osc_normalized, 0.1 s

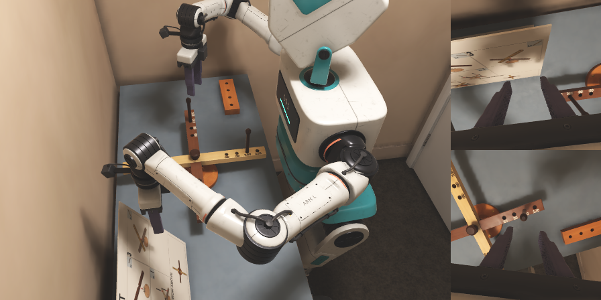R 373 -281 259, 1 0 -100, -48 -88 0, 50. L 522 200 240, 0 0 -100, -2 -100 0, 56. Base. Camera 439 789 1143, -10 -66 -75, -99 16 0

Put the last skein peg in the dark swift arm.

[-0.076, 0.009, 0.063, 0.000, 0.000, 0.000, 0.00, 0.000, 0.000, 0.000, 0.000, 0.000, 0.000, 0.12, 0.000, 0.000, 0.000]
